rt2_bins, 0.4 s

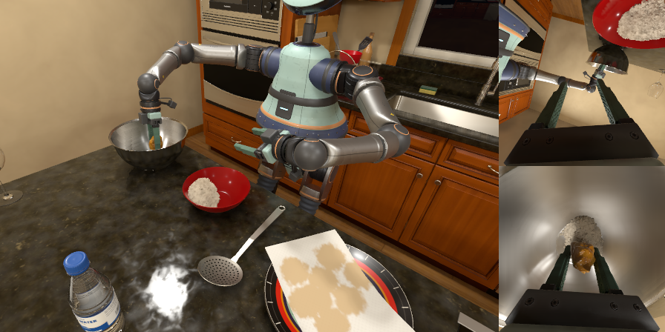R 553 -264 51, 14 14 -98, 19 97 17, 40. L 488 117 212, -21 -94 -27, 92 -9 -39, 59. Camera 1008 558 576, -64 -53 -55, -66 75 4

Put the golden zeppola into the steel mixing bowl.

0 128 129 121 128 128 128 132 128 128 128 128 128 128 68
